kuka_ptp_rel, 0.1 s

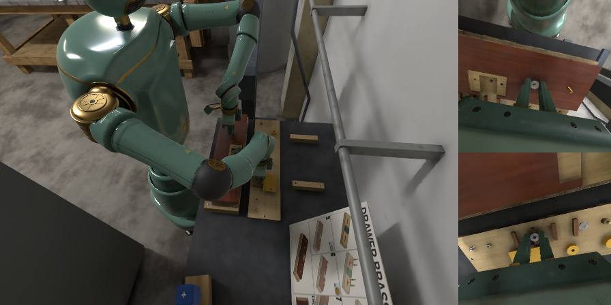R joints 90 26 -118 92 100 -70 89, 464 -131 30, 0 0 -100, -1 100 0, 17. L joints 104 12 -125 118 98 -67 126, 331 44 95, 0 0 -100, 0 100 0, 17. Torso joints 324. Base. Camera 451 -567 811, -13 56 -82, 99 14 -6

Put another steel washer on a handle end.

R: PTP_REL {A1 1.58, A2 0.60, A3 0.23, A4 1.71, A5 1.20, A6 -1.15, A7 0.82}
R: GRIP(7.1)
L: PTP_REL {A1 -0.63, A2 -0.11, A3 -0.32, A4 -0.25, A5 -0.82, A6 0.17, A7 0.22}
L: GRIP(7.1)
